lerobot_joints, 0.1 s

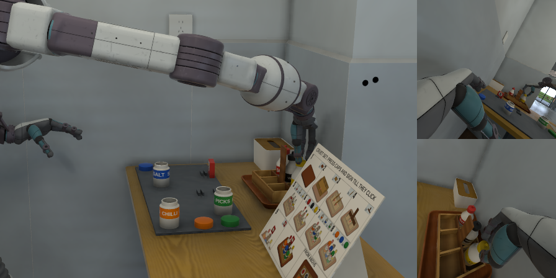R joints 92 57 -94 63 101 -37 -18, 850 -523 145, 1 0 -100, 95 30 1, 28, tips 21 32 152, 34 79 154, 8 82 154. L joints -27 30 -5 134 82 -9 -2, 373 115 136, 35 -85 -38, -92 -25 -29, 119, tips 21 14 152, 30 -130 154, 6 -130 154. Torso joints 531. Base. Camera -662 -1641 672, 68 69 -25, 72 -70 2
{"right_j1.pos": 91.7, "right_j2.pos": 56.5, "right_j3.pos": -93.7, "right_j4.pos": 62.9, "right_j5.pos": 101.3, "right_j6.pos": -37.0, "right_j7.pos": -17.7, "right_grip.pos": 23, "right_thumb_x.pos": 21.3, "right_thumb_y.pos": 32.3, "right_thumb_z.pos": 152.4, "right_index_x.pos": 34.3, "right_index_y.pos": 79.5, "right_index_z.pos": 154.3, "right_middle_x.pos": 8.0, "right_middle_y.pos": 81.6, "right_middle_z.pos": 154.3, "left_j1.pos": -26.8, "left_j2.pos": 30.4, "left_j3.pos": -4.9, "left_j4.pos": 133.7, "left_j5.pos": 81.9, "left_j6.pos": -9.4, "left_j7.pos": -1.9, "left_grip.pos": 100, "left_thumb_x.pos": 21.4, "left_thumb_y.pos": 13.6, "left_thumb_z.pos": 151.9, "left_index_x.pos": 29.9, "left_index_y.pos": -129.7, "left_index_z.pos": 153.6, "left_middle_x.pos": 5.8, "left_middle_y.pos": -130.2, "left_middle_z.pos": 154.5, "t1.pos": 531.0, "forward.pos": 0.0, "left.pos": 0.0, "turn_left.pos": 0.0}

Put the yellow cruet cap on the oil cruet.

{"right_j1.pos": 96.2, "right_j2.pos": 58.6, "right_j3.pos": -95.9, "right_j4.pos": 67.1, "right_j5.pos": 99.6, "right_j6.pos": -39.3, "right_j7.pos": -13.7, "right_grip.pos": 39, "right_thumb_x.pos": 21.3, "right_thumb_y.pos": 22.1, "right_thumb_z.pos": 153.0, "right_index_x.pos": 33.8, "right_index_y.pos": 92.4, "right_index_z.pos": 154.4, "right_middle_x.pos": 9.0, "right_middle_y.pos": 92.9, "right_middle_z.pos": 154.3, "left_j1.pos": -26.9, "left_j2.pos": 30.8, "left_j3.pos": -5.2, "left_j4.pos": 133.5, "left_j5.pos": 82.6, "left_j6.pos": -9.0, "left_j7.pos": -2.4, "left_grip.pos": 100, "left_thumb_x.pos": 21.4, "left_thumb_y.pos": 13.5, "left_thumb_z.pos": 151.9, "left_index_x.pos": 29.9, "left_index_y.pos": -129.6, "left_index_z.pos": 153.6, "left_middle_x.pos": 5.8, "left_middle_y.pos": -130.1, "left_middle_z.pos": 154.5, "t1.pos": 532.0, "forward.pos": -0.1, "left.pos": -0.1, "turn_left.pos": 0.0}
